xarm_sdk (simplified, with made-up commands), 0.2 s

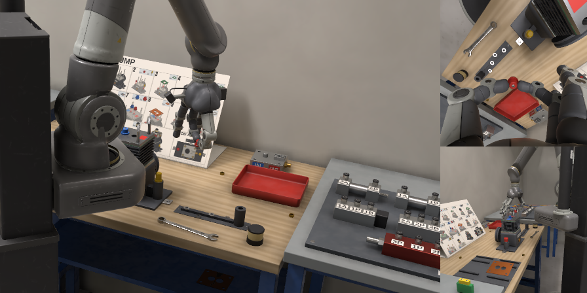R 404 148 960, 2 0 -100, 10 99 0, 15, tips 0 -21 158, 30 95 177, 0 17 160, -30 97 175. Base. Camera -321 -1184 1596, 47 79 -39, 88 -48 9
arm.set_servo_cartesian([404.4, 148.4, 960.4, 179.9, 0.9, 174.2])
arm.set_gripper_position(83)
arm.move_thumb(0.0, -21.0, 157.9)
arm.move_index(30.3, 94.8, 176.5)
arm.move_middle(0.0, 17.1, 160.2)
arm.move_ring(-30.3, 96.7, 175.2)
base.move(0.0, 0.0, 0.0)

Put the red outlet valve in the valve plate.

arm.set_servo_cartesian([361.0, 182.7, 993.7, 180.0, 0.4, 160.9])
arm.set_gripper_position(1)
arm.move_thumb(0.0, -16.1, 155.5)
arm.move_index(30.3, 95.2, 176.2)
arm.move_middle(0.0, 9.4, 156.7)
arm.move_ring(-30.3, 94.8, 176.1)
base.move(-0.3, 0.0, 0.0)
